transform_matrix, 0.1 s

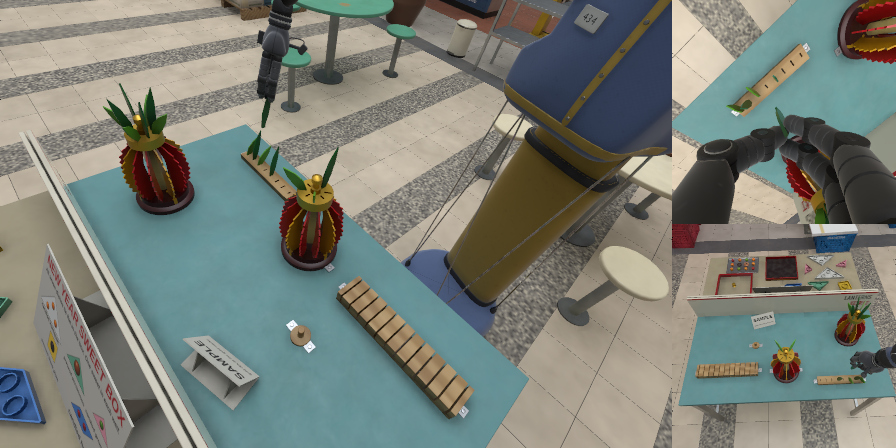R 790 -459 302, 26 16 -95, 42 87 27, 0, tips 0 -8 175, 15 9 178, -15 5 177. Base. Camera 1063 435 813, -37 -54 -76, -89 43 13
matrix: -0.867 0.423 0.264 0.790 0.473 0.866 0.164 -0.459 -0.159 0.267 -0.951 0.302; gripper: 0.000; thumb: 0.000 -0.008 0.175; index: 0.015 0.009 0.178; middle: -0.015 0.005 0.177
base: 0.000 0.000 0.000

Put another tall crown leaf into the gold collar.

matrix: -0.868 0.426 0.255 0.790 0.472 0.866 0.162 -0.459 -0.152 0.261 -0.953 0.365; thumb: 0.000 -0.001 0.172; index: 0.015 0.001 0.175; middle: -0.015 0.002 0.175
